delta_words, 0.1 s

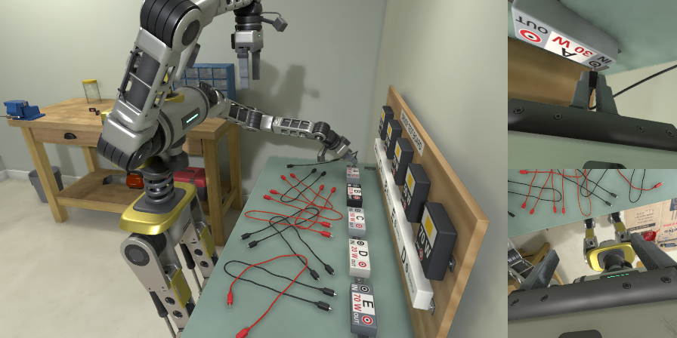R -12 155 857, 0 100 0, -24 0 -97, 110. L 403 561 1200, 72 68 14, -19 0 98, 12. Base. Camera 1474, -1 44 90, 100 3 0

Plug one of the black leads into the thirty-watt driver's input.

R right 0 L down 6 close 12
